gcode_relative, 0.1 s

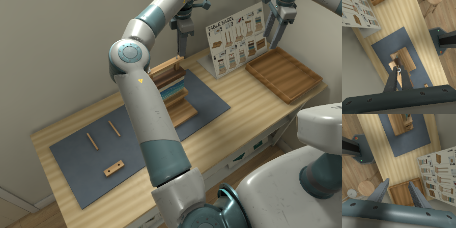R 633 -366 390, 0 0 -100, 97 -25 0, 69. L 712 2 386, 0 -1 -100, -100 9 0, 13. Base. Camera 11 326 1061, 53 -21 -82, -37 -93 -1

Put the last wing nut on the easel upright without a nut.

T2 G91 G1 X2.8 Y-1.1 Z-5.1 A-0.1 B0.4 C0.8 S0.0
